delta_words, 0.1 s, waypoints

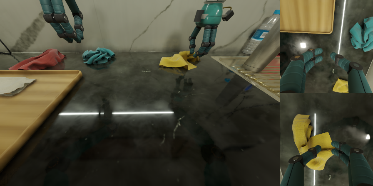R 233 134 406, 1 100 -2, 16 -2 -99, 26, tips 0 -22 146, 12 21 146, -12 21 146. L -181 54 306, 1 100 1, 1 -1 100, 20, tips 0 19 145, 12 -18 146, -12 -18 146. Base. Head 0 42. Camera 1051, 0 67 74, 100 0 0

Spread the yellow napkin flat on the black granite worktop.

R right 2 down 25 away 8 tipaway 1 cw 4 open 1t500500500i500500500m500500500 L right 0 tipaway 0 close 1t500500500i500500500m500500500 B500500500 E502498
